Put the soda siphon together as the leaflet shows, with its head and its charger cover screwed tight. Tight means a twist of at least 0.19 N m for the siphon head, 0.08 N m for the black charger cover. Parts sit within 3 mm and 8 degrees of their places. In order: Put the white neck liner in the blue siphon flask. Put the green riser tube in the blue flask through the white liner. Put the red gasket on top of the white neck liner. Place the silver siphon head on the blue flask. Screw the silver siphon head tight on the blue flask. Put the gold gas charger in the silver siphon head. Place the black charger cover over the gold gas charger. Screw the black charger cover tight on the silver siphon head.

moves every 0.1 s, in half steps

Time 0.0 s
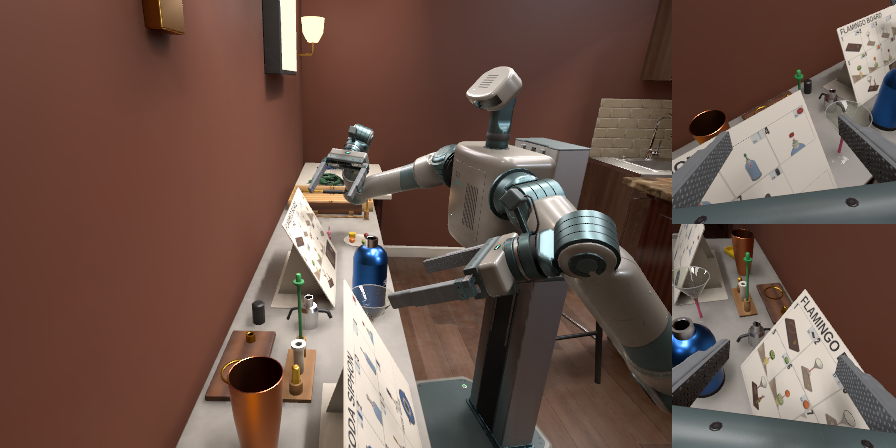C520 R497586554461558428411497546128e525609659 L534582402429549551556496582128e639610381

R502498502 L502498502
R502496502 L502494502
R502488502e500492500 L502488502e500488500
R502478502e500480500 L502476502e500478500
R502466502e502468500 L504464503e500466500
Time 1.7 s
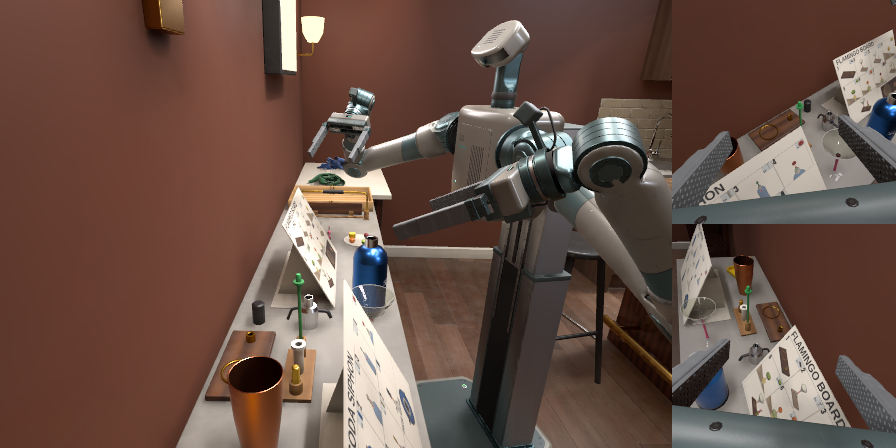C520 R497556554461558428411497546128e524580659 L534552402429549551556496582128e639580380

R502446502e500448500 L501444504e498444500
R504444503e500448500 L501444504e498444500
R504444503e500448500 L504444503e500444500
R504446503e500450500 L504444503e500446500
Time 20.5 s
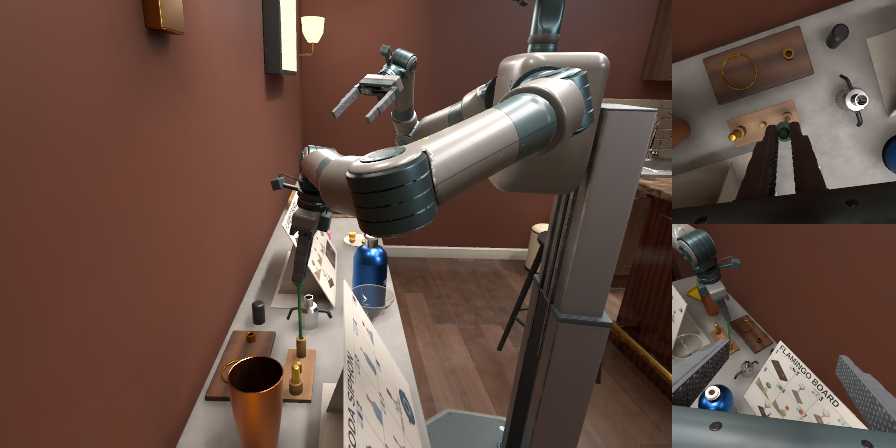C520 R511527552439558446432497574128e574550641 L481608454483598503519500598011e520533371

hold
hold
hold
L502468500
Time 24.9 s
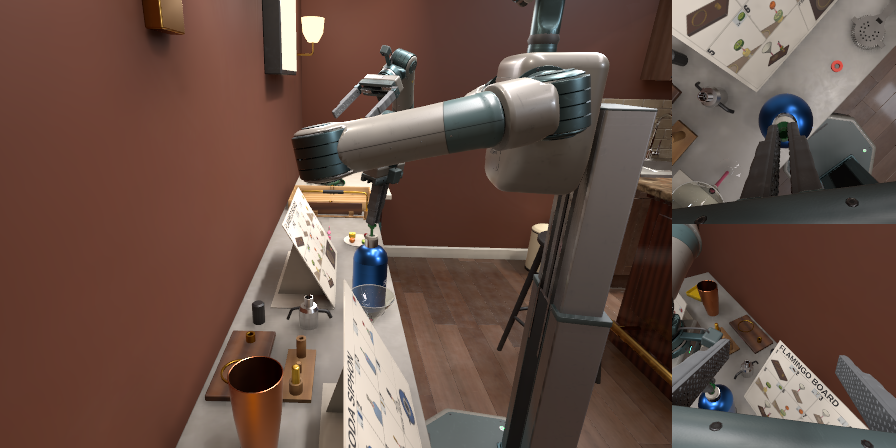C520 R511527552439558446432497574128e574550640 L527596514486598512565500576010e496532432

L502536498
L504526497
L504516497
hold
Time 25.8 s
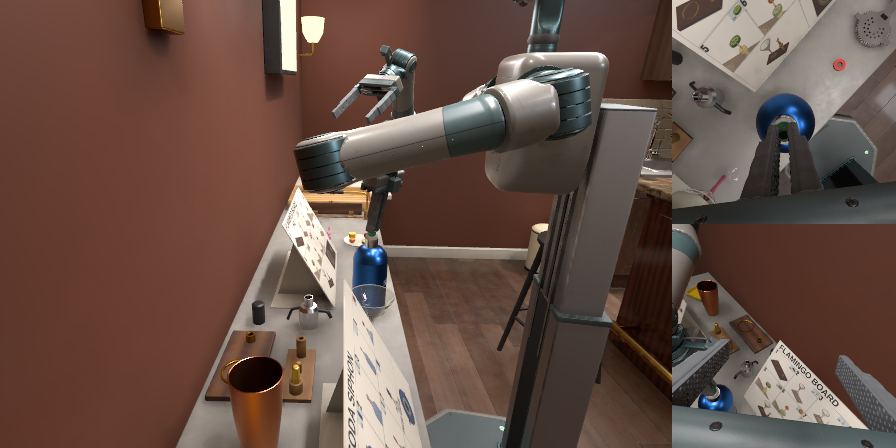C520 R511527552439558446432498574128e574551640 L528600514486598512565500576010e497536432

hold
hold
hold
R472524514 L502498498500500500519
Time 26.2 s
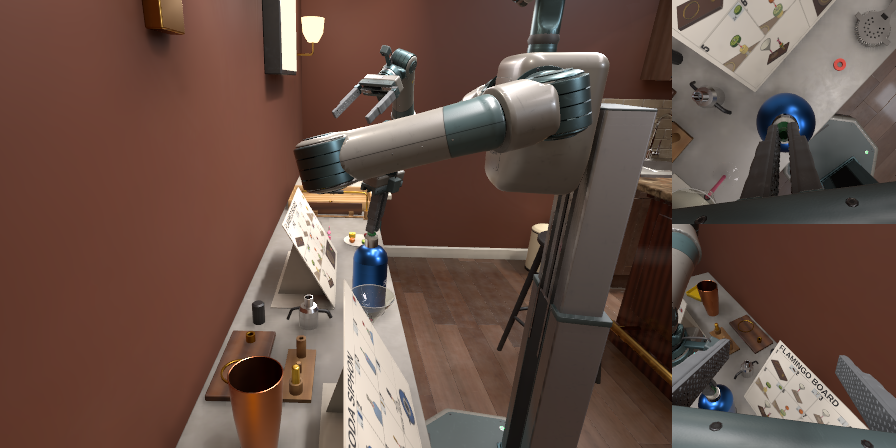C520 R511527552439558446432497574128e574551640 L527600514486598512565500576010e497536431

R447554531502500500460 L502494498500500500537
R450590534503502493460 L497472494e495476497
R477614527506504489460 L488448488500498500500e491456485
R507628513510506486472 L463436464500490500500e493448454
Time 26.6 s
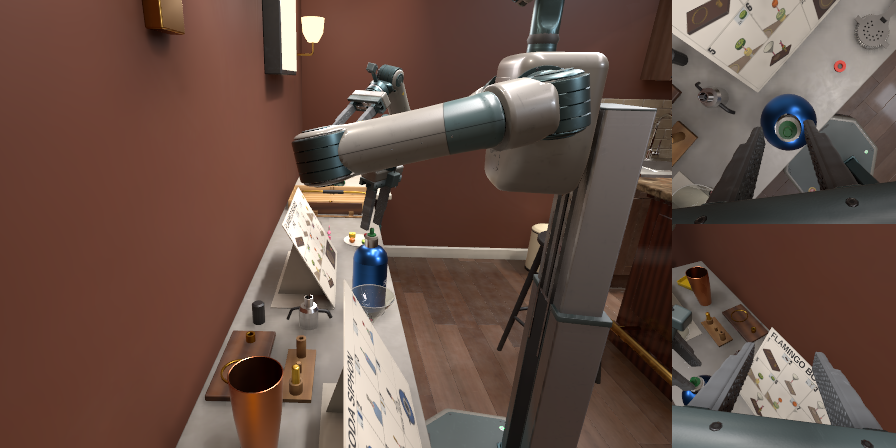C520 R504543557441561447433499574060e581558640 L526595513486598512565500576047e497533431

R525634503511506484500 L439438438500484500500e498450417
R534634498513506481500 L420456412500480500500e508458382
R534634496513508481500 L409476399500480500500
R534636498513508481500 L404490394500478500500
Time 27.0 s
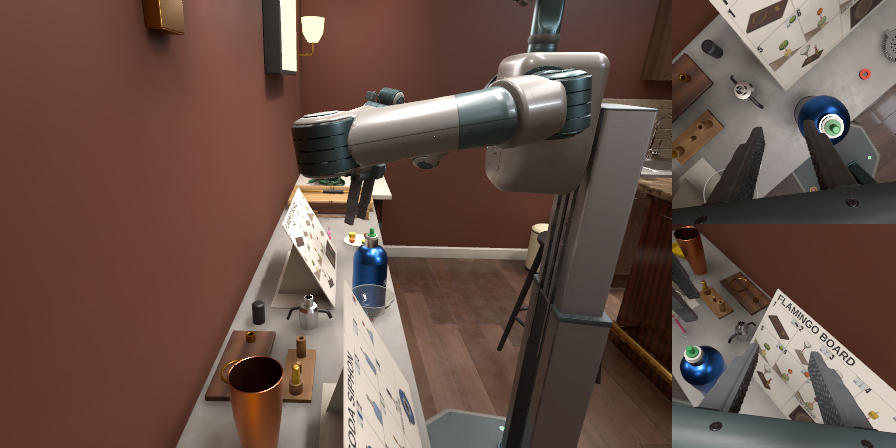C520 R508563558445570453435501576060e590567639 L515589501485598510557500582047e498526414

R535636499513508481500 L404498394500478500500
R537636501511506482500 L407500396500478500500
R539634501511506482500 L410504393500478500500
R537634501513508481500 L416514390500478500500e548494399
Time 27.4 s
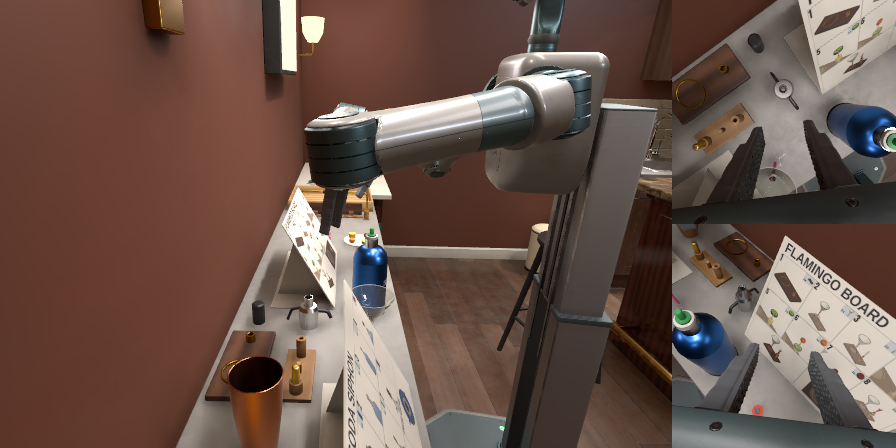C520 R514589558452579461439503579060e600575637 L496589481484598508545500589047e504524393

R537634501513508481500 L425530386498476500500e549496405
R537634501513508483500 L435548386498476500500
R537634501513508483500 L448564390500476502500
R537634503513508483500 L465578395500476502500
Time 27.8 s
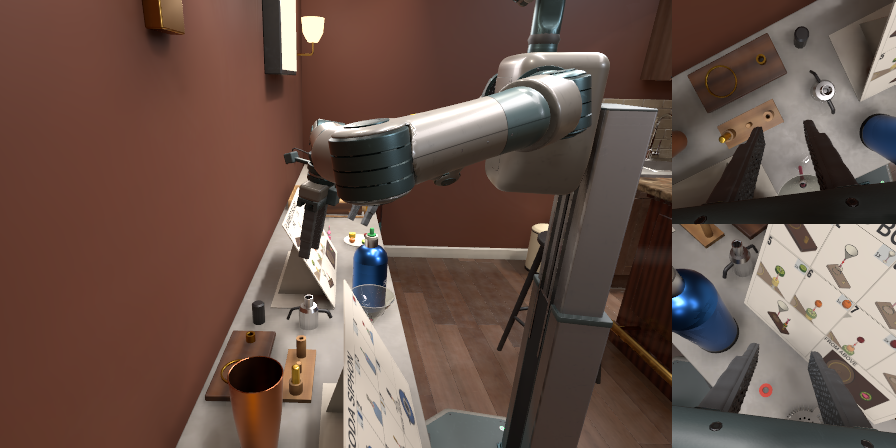C520 R519610558458585468443503582060e607582633 L486596464484598506533500594047e514525377

R537634503513508483500 L478590398500476502500
R537634503513508483500 L487598403498478500500
R537634503513508483500 L492602406498478500500
R537632503513508483500 L494604407500480500500e549528456
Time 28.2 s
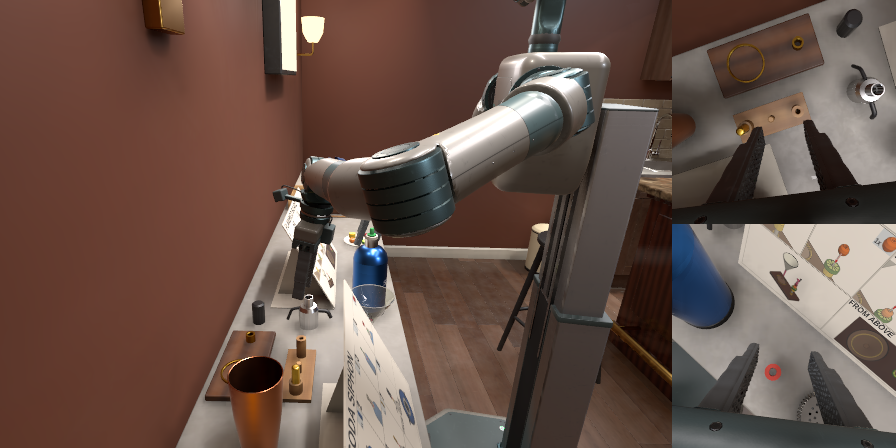C520 R526636559467592477447502585060e613588627 L483615446483599503519500598047e523531367

R535628501513508483500 L494604407500478502500
R531610502512508488500 L496604407500478502500
R525586501510506490500 L497600411500480502500
R517552503 L497586423500482500500
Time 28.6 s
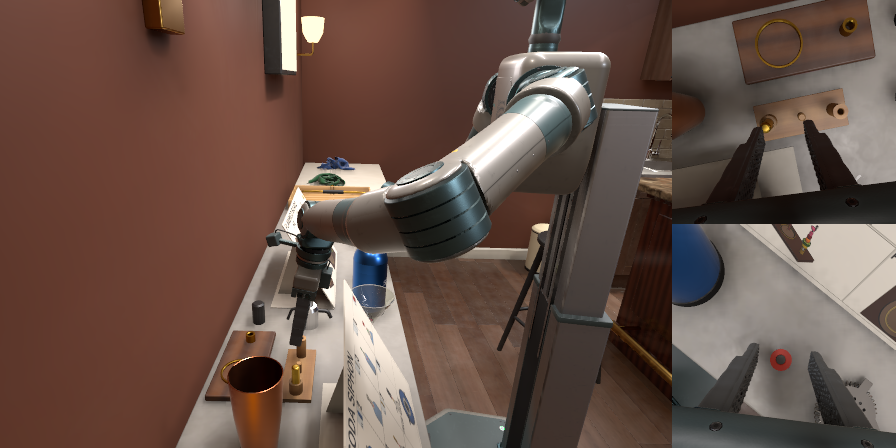C520 R531654559474595485451500587060e616594621 L482633430483599501507500600047e532536360

L498566439500486500500
L499540464
L501518484498496502500
hold
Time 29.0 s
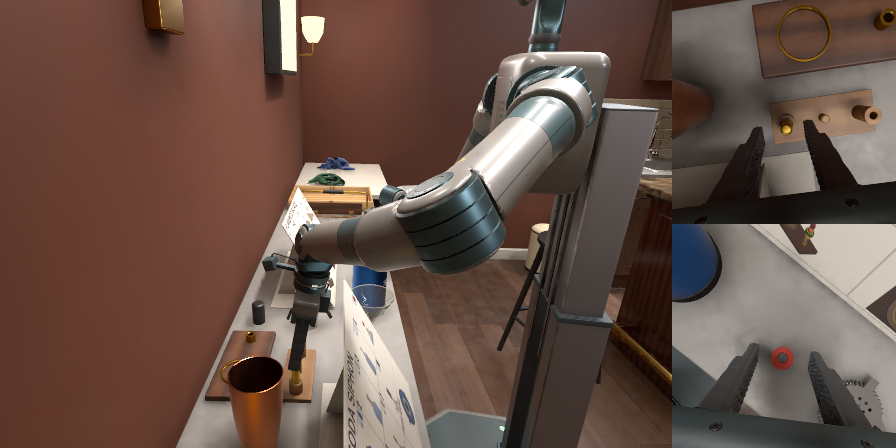C520 R531656559474595486451500587060e617594620 L482640424483599501502500600047e535538358

hold
hold
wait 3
L503496504
R502496502
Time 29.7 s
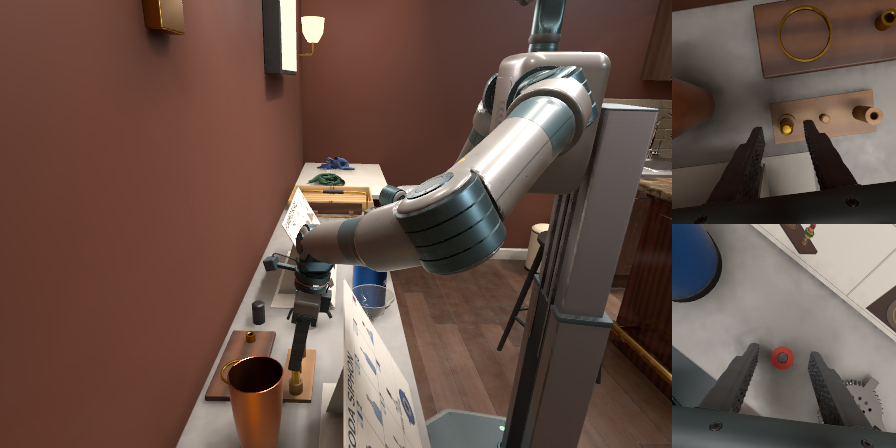C520 R531656559474595486451500587060e617594620 L482640424482598500501500600047e535538358

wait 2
L502498502
R502500500
R502502500
R502512498
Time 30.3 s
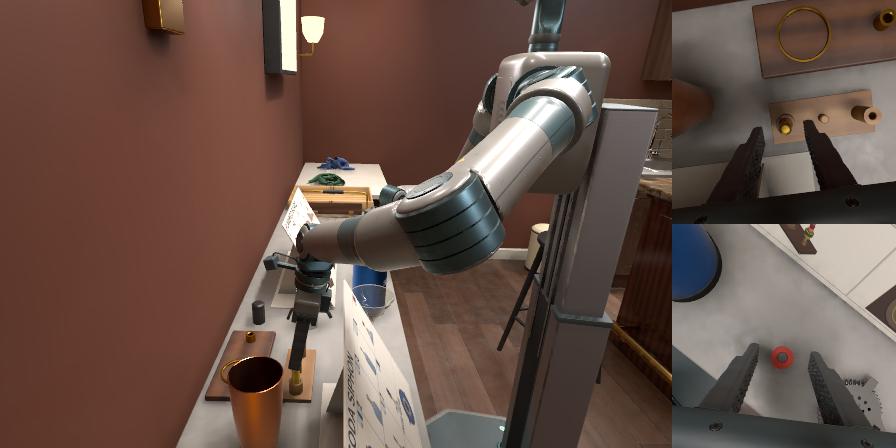C520 R531656559474595486451500587060e617594620 L482640424482598500501500600047e535539358

R502522498
R502528498
R502528500
R500518500500502500500
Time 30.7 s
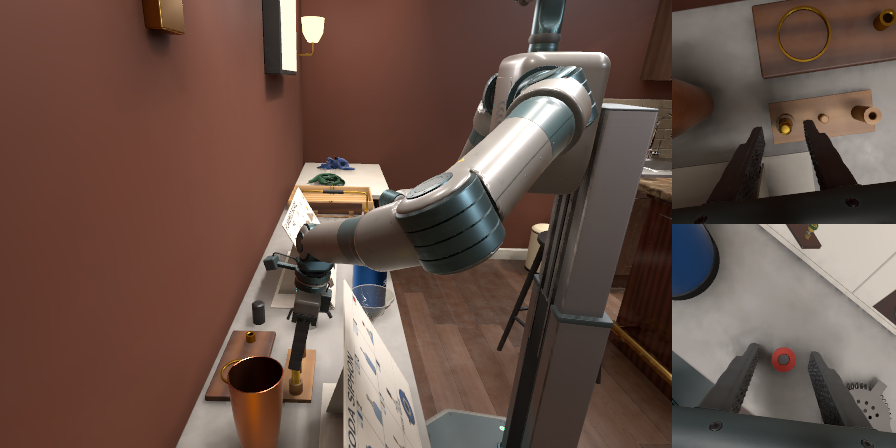C520 R531660559474596486451500587060e618595619 L482640424482598500501500600047e535539358

hold
R502502500
hold
R502500502500500500460
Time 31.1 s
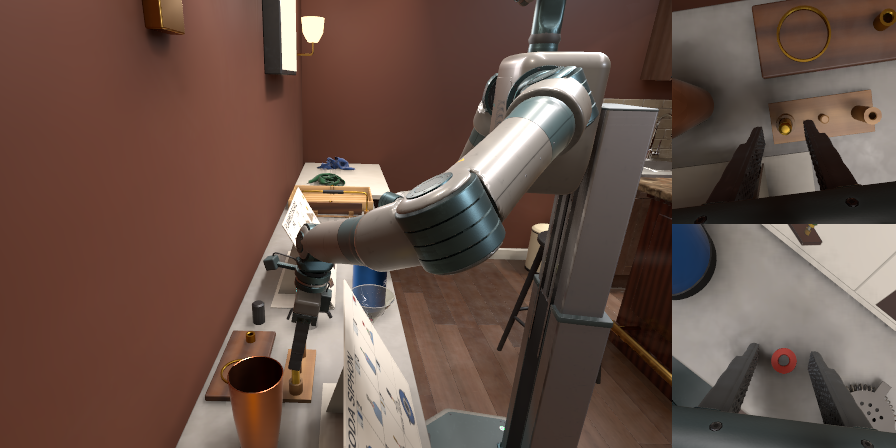C520 R531662559474596486452500588060e618596618 L482640424482598500501500600047e535539358

R502498502500500500460
R502498502500500500460
R502498500500500500471
hold
hold
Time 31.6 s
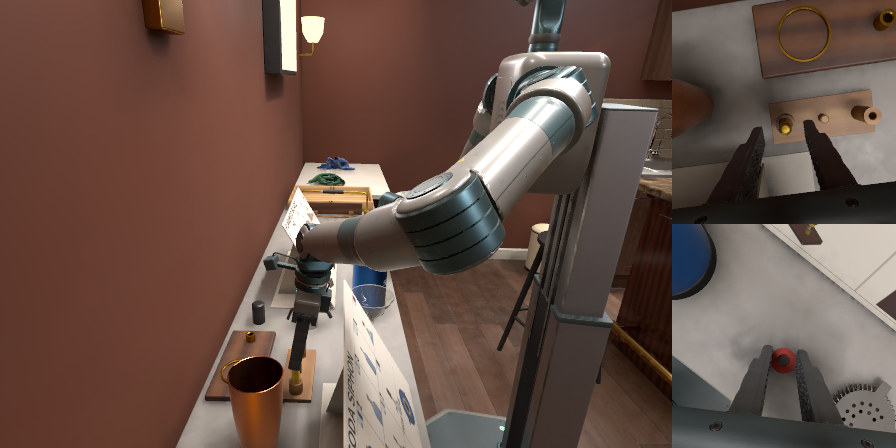C520 R531661559474596486452500588028e618596618 L482640424482598500501500600047e535539358

R502470500
R502438500
R501402496500502500500
R502380491500504498500
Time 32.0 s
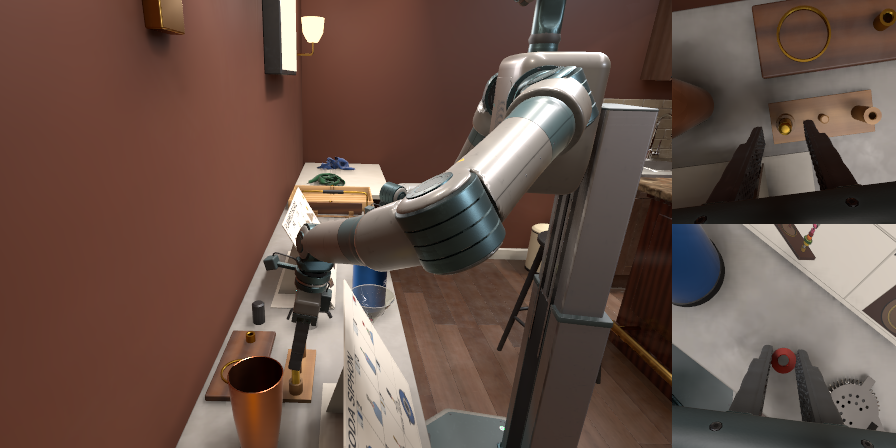C520 R531651558474596486452500588028e616594620 L482640424482598500501500600047e535539358

R501366485
R501360482500506498500
R502362467e412486497
R503368453502506498500e384470502
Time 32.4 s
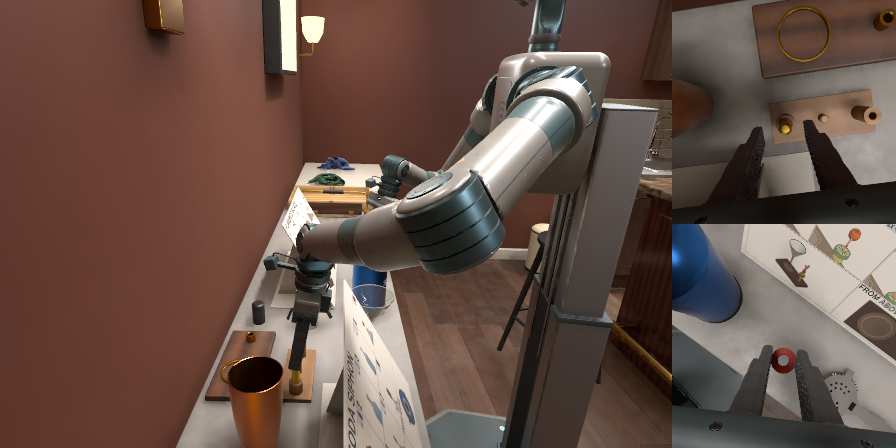C520 R531627554474596486455500589028e606592621 L482640424482598500501500600047e535539358

R504376434502506498500e357454499
R503386420500506498500e341444490
R502396406e332438471
R503402398498504500500e326430454
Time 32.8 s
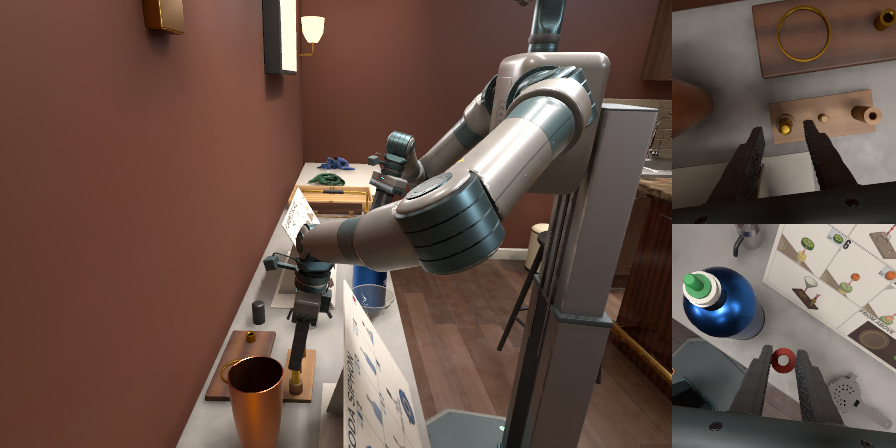C520 R531608540474596488458500591028e582584619 L482640424482598500501500600047e535539358

R502404394500504500500e323420438
R502408396500506500500e328408429
R503420410e351402435
R503438430500504498500e385408451
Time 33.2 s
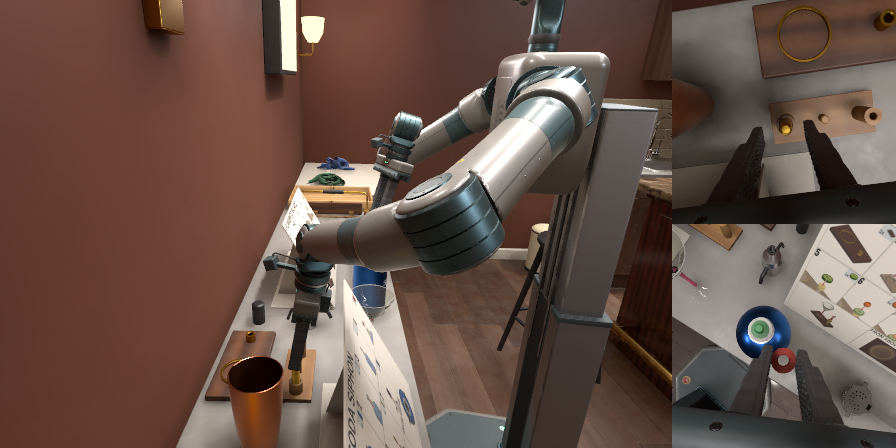C520 R531594523472595489461499592028e553570607 L482640424482598500501500600047e535539358

R504460456e430436473
Re466464490
hold
R504496501498500500500
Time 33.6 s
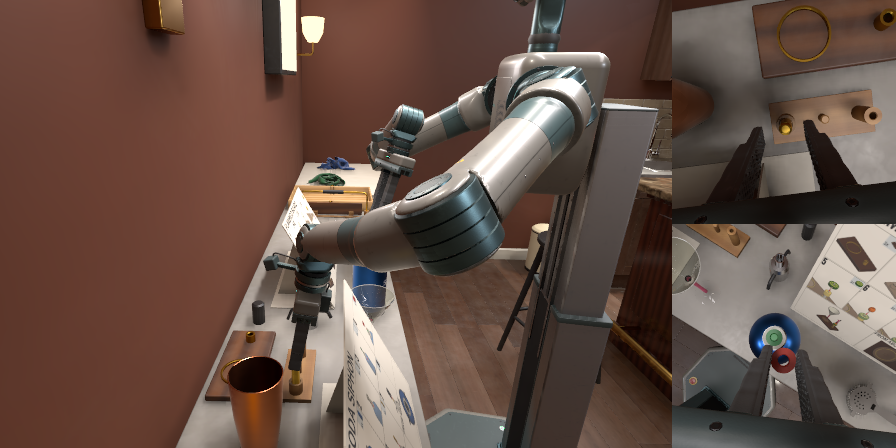C520 R531590520473596489462500592028e544562603 L482640424482598500501500600047e535539358

hold
hold
R491508485e491490496
R480518471e480476490
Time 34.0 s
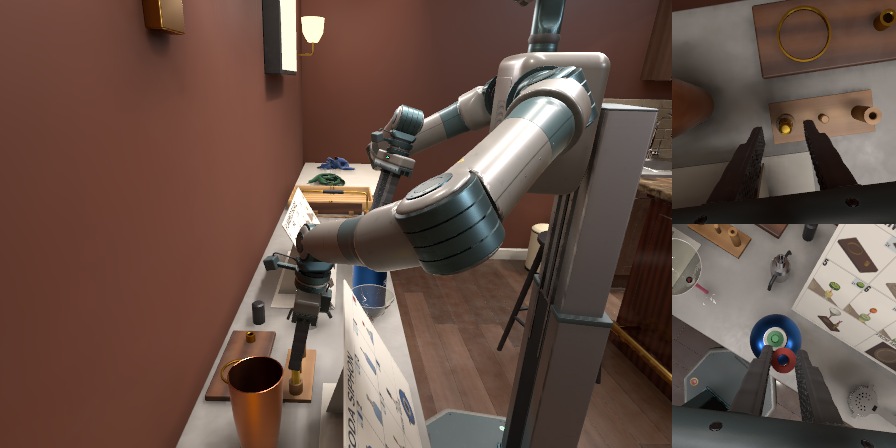C520 R530591518473596488461500592028e544562604 L482640424482598500501500600047e535539358

R475524466e474466491
R478524472e477464496
R488522482e484468503
R497520493e491476508
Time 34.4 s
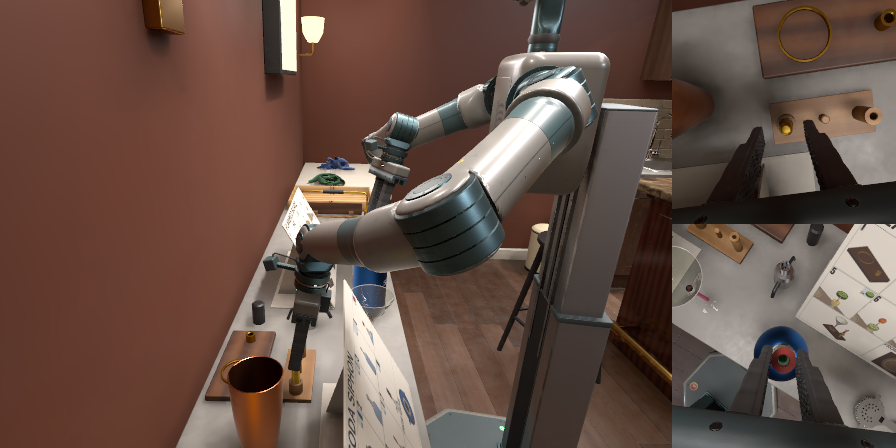C520 R527595514473596489462500592028e540556602 L482640424482598500501500600047e535538358

R500520500e498482509
R502522502e500486512
R502524502
R502524502
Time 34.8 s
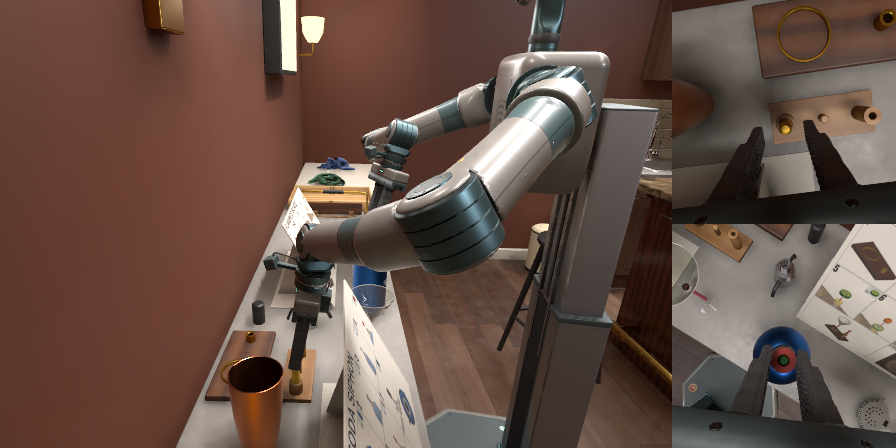C520 R526599513473596488462500592028e539554603 L482639424482598500501500600047e535538358

R502518502
hold
hold
hold
hold
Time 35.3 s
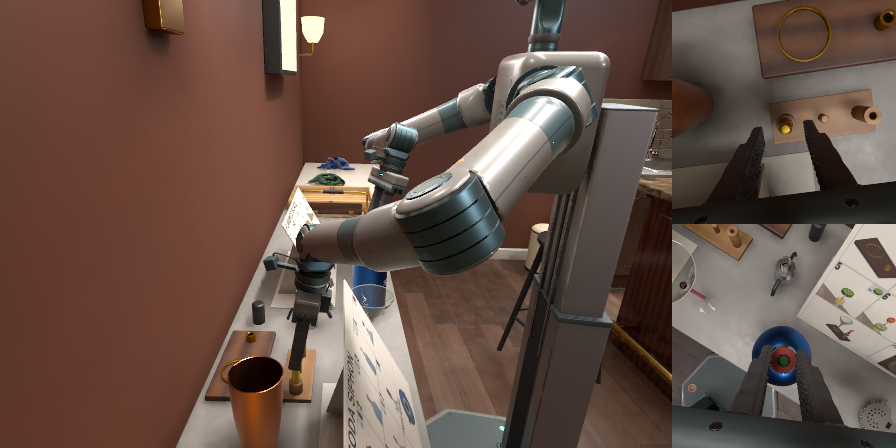C520 R526601513473596488461500592028e540555604 L482640424482598500501500600047e535538358

R504498501500500500520
hold
hold
hold
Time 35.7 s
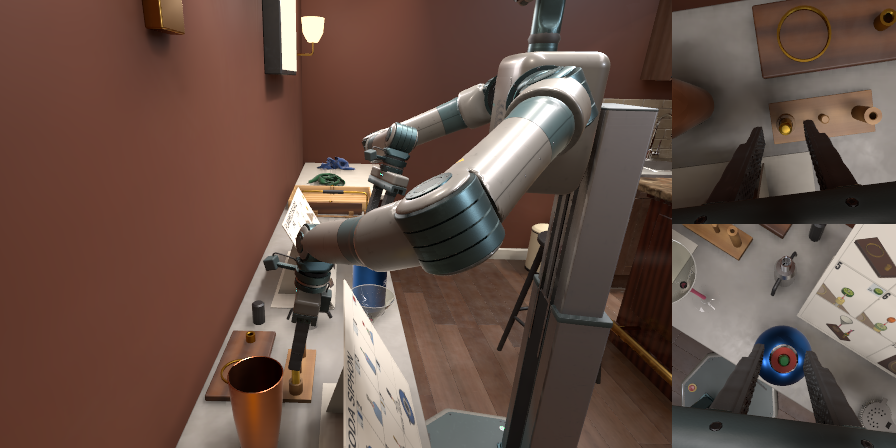C520 R527601513473596488461500592048e540555604 L482640424482598500501500600047e535538358

R500486500500500500507
R493464497500504500500e478468494
R471462485499514494500e463446487
R439484469496530489500e461458467
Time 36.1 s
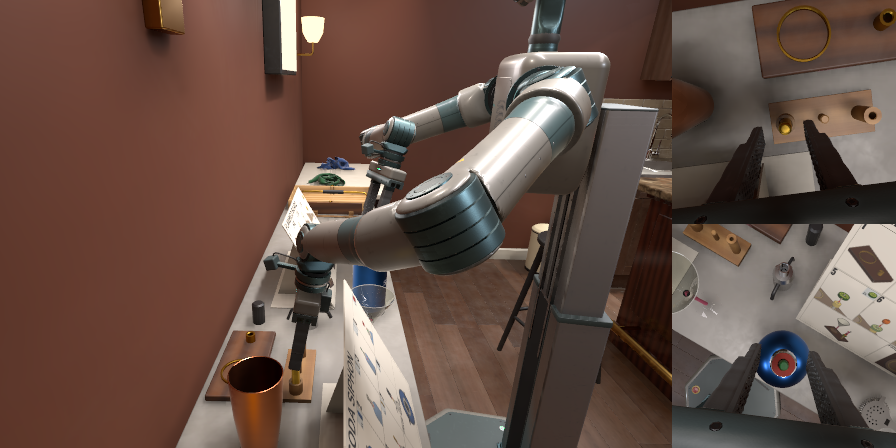C520 R524597512474596489466501594055e537551602 L482640424482598500501500600047e535539358

R419524459494544481500e472492450
R416562455494552479500e485528442
R419588459494556481500
R423600462497556482500
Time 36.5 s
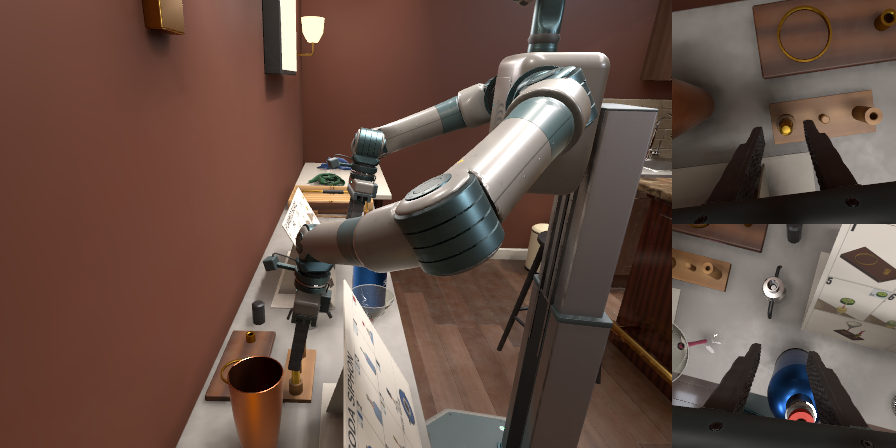C520 R509607504484598493496506600055e533552593 L482640424482598500501500600047e535539358

R423600462499556482500
R423598460499554484500
R421598458501554484500
R418594457501554485500
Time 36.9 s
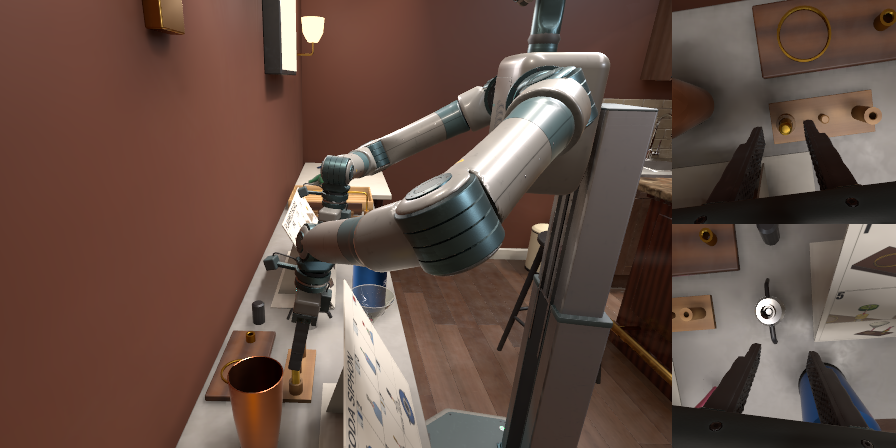C520 R495624497494600497528505596055e533561579 L482640424482598500501500600047e535539358

R425584461504550487500
R437568467504542491500
R457548478503530495500
R478526490
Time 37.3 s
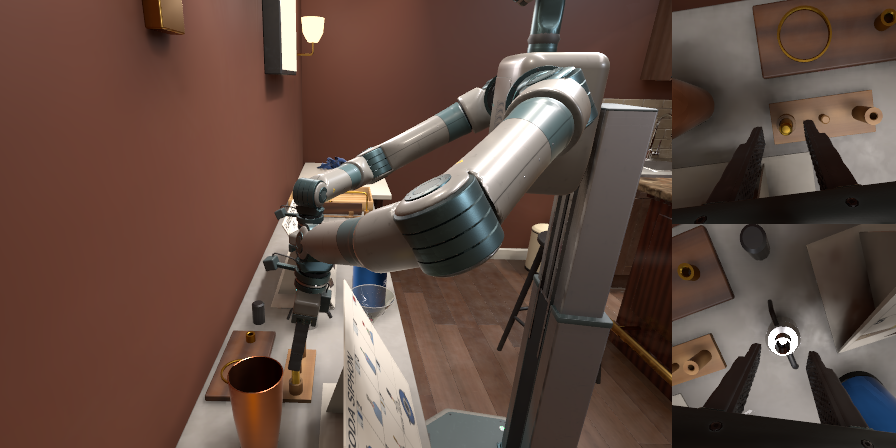C520 R486635491500600500548500587055e532564563 L482640424482598500501500600047e535539358

hold
R498502502498502502500
hold
hold
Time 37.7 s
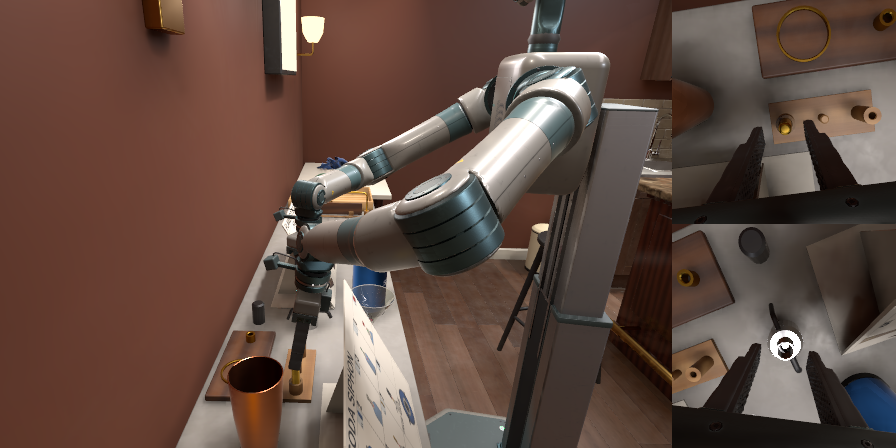C520 R484636491500600500551501586055e532564562 L482640424482598500501500600047e535539358

R502516502
R503534504
R503546506
R503546504
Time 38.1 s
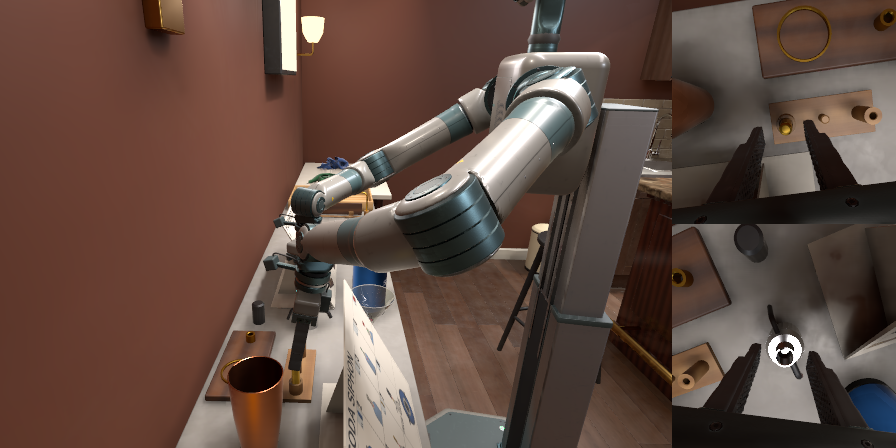C520 R484642491500600500551500586055e533566561 L482640424482598500501500600047e535539358

R502532502
R502516502
hold
hold
hold
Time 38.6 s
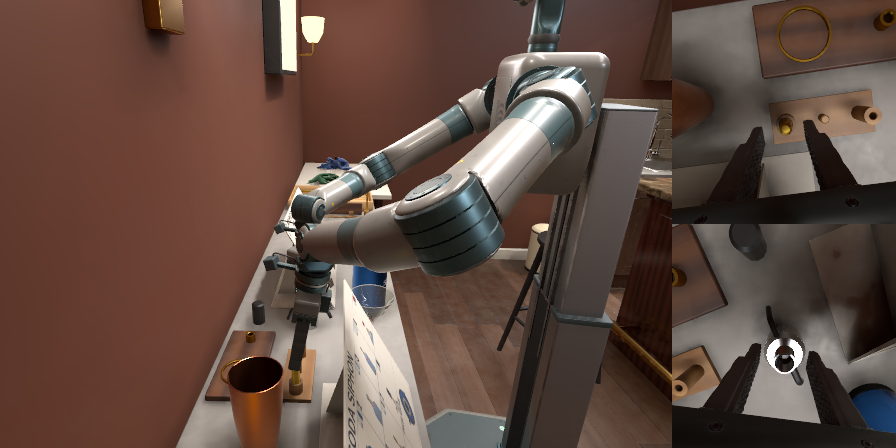C520 R484645491500600500551501586055e534568561 L482640424482598500501500600047e535539358

R502498502500500500460
R502498502500500500460
R502498502500500500460
R502498502500500500476
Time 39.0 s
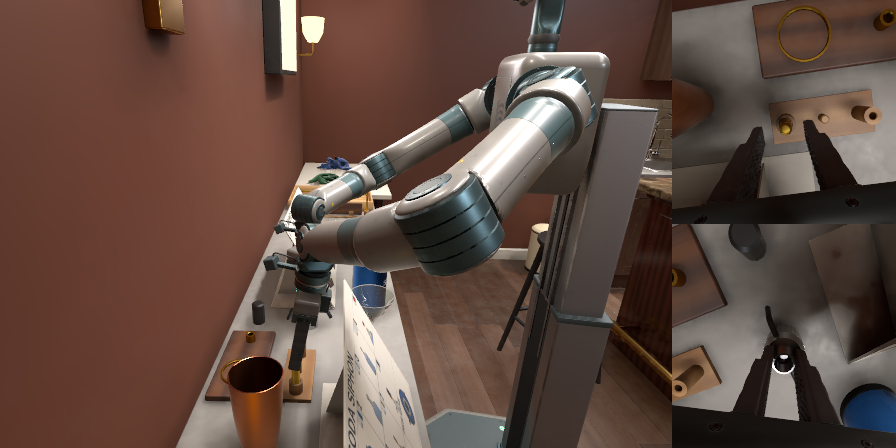C520 R484645491500600500551500586024e534568561 L482640424482598500501500600047e535539358

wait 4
R502470502500494500500
R504442501500482500500
R502410500500454500500
R504396501500426500500
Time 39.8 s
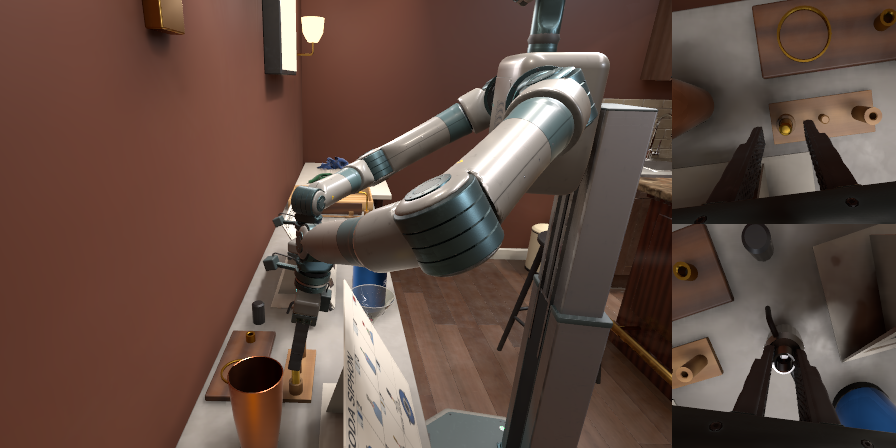C520 R484640491500600500546500589024e532564562 L482640424482598500501500600047e535539358

R507394505500406500500
R514400508500400500500
R518412511500398500500
R523424512502396500500
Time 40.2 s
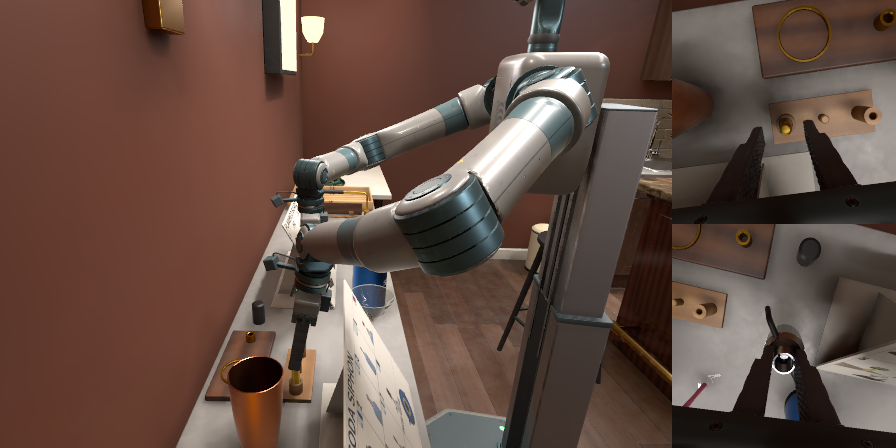C520 R485623491499600500494500600024e527553568 L482640424482598500501500600047e535539358

R525432515502396500500
R527434515502396500500
R527436515500398498500
R527436515500398498500
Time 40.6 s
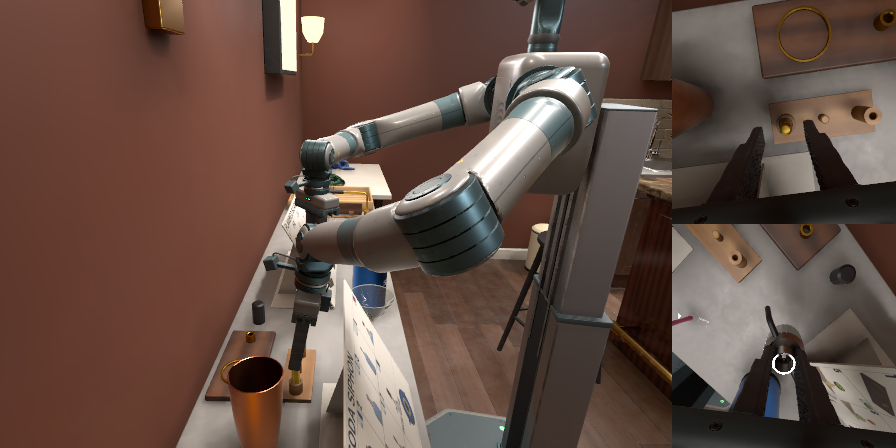C520 R489612494499600500437499578024e524543573 L482640424482598500501500600047e535539358

R529436515500398498500
R529436515500396500500
R530436517500396500500
R530438517500396500500
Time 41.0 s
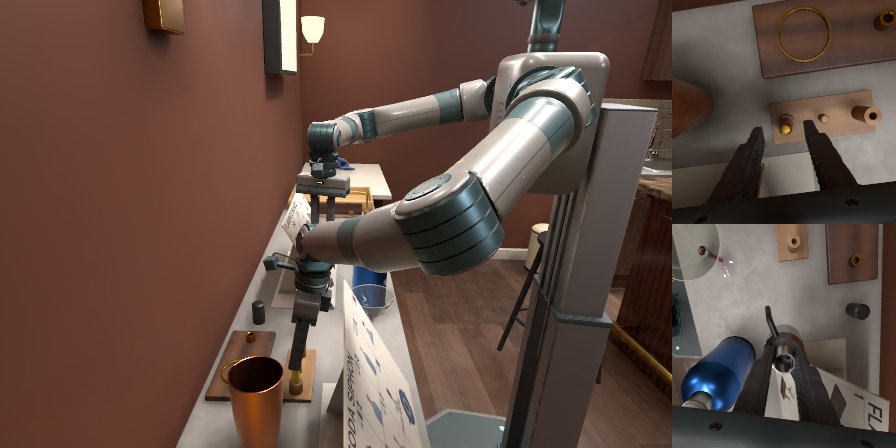C520 R494600496499600499402499520024e522534578 L482640424482598500501500600047e535539358

R529438515502398500500e495458517
R529438515502398500500
R529436515502398500500
R530438517500396500500
